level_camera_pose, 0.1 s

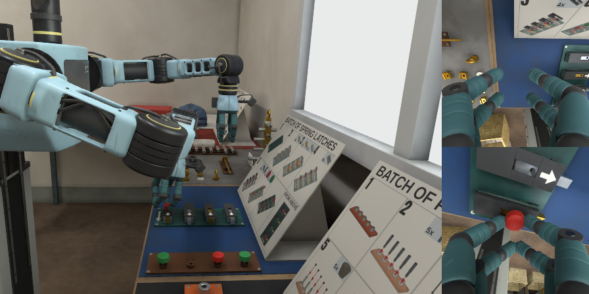R -138 369 861, -22 97 -10, 41 0 -91, 18, tips 18 -18 131, 19 17 131, -19 6 127, -19 -5 127. L 26 229 1093, 0 100 -1, 10 -1 -99, 30, tips 19 23 131, 19 -23 131, -19 -23 131, -19 23 131. Base. Camera 419, 1 24 97, 100 -4 0
R465592465478597490541500409018t500500500i500500500m500500500r500500500 L506557523500600499510499401030t500500500i500500500m500500500r500500500 B500500500

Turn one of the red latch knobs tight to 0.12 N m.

R465592468477597506475500403003t500515495i500478490m500490495r500510495 Lt500501500
